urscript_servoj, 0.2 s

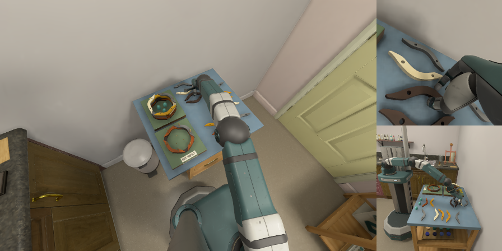R joints -72 74 43 26 5, 289 750 15, -5 2 -100, 37 93 0, 10, tips 15 29 124, 15 64 126, 6 44 75. Torso joints 608. Base. Head 62 63. Camera -30 229 740, 21 40 -89, 88 -47 0
servoj([-1.2514, 1.2857, 0.7585, 0.4509, 0.0808])
rq_move(230)
set_thumb([0.015, 0.029, 0.124])
set_index([0.015, 0.064, 0.126])
set_middle([0.006, 0.044, 0.075])
set_torso([0.608])
set_base([0.000, 0.000, 0.0000])
set_head([1.0833, 1.0998])

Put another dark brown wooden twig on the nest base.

rq_move(245)
set_thumb([0.015, 0.033, 0.124])
set_index([0.015, 0.058, 0.126])
